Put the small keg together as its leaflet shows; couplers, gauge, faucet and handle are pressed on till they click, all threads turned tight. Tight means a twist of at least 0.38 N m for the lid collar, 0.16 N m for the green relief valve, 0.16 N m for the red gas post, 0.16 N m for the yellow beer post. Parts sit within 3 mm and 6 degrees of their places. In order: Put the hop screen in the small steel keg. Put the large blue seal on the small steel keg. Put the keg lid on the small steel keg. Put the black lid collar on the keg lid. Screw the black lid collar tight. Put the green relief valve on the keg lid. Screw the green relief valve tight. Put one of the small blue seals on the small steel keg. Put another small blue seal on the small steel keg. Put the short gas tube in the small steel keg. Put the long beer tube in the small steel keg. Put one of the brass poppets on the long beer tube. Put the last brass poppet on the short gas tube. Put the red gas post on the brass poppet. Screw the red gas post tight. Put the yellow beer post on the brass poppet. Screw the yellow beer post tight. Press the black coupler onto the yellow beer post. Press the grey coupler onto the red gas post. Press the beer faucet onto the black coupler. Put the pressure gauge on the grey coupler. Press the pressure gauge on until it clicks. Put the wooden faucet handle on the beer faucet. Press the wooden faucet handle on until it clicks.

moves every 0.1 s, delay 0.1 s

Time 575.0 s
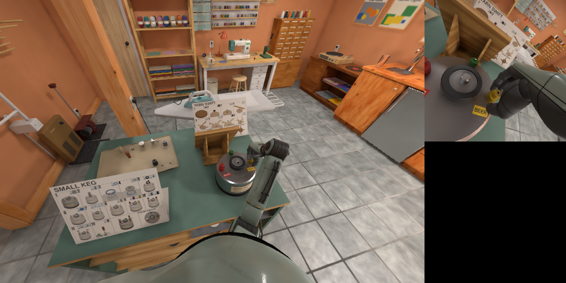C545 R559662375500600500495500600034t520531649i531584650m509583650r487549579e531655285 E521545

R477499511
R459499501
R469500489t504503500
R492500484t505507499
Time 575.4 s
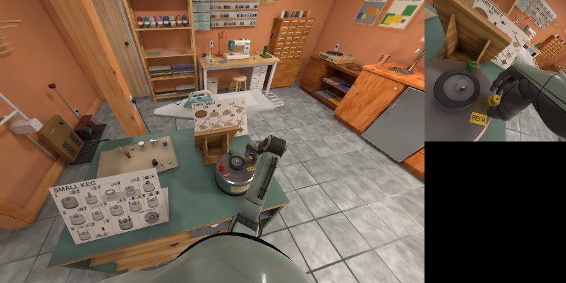C545 R553662379500600500495500600039t515524649i531582650m508582650r487549579e528655287 E521545

R522500490t501502500
R540500499
R521501504
R491501506
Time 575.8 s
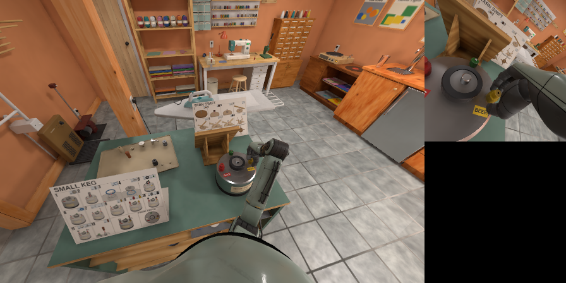C545 R559662375500600500495500600035t520530649i531585650m508583650r487549579e531655285 E521545

R484499504
hold
hold
hold
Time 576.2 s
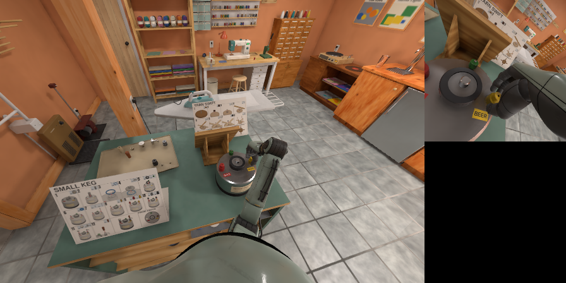C545 R556662377500600500495500600033t520530649i531582650m508582650r487549579e530655286 E521545

hold
hold
R498499501
hold
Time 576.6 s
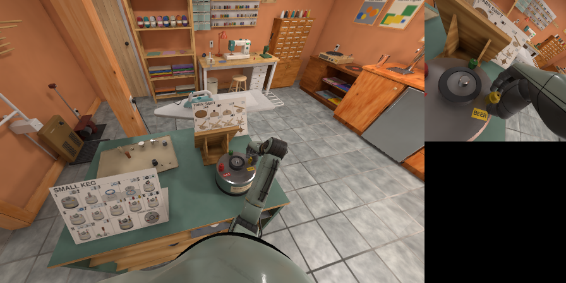C545 R556662377500600500495500600033t520530649i531582650m508582650r487549579e529655286 E521545

R500500500
hold
hold
hold
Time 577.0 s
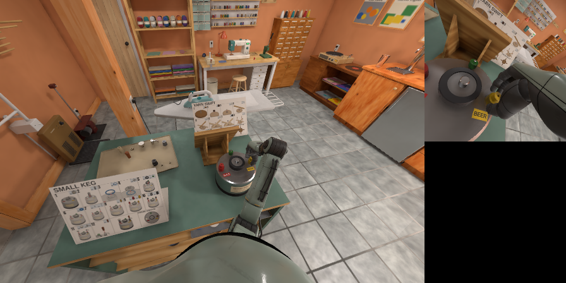C545 R555662377500600500495500600033t520530649i531582650m508582650r487549579e529655286 E521545

hold
hold
hold
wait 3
R501500500500493500500
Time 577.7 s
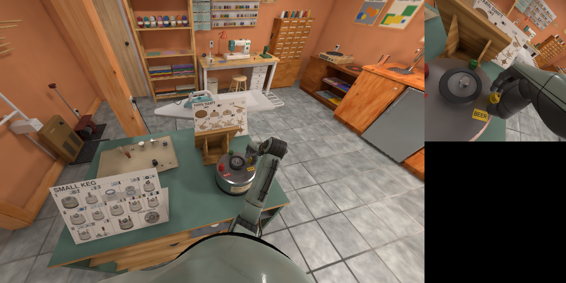C545 R556662377500600500495500600033t520530649i531582650m508582650r487549579e529655286 E521545

R502500500500485500500
R502499500500483500500
R501500500500483500500
R499500500500483500500
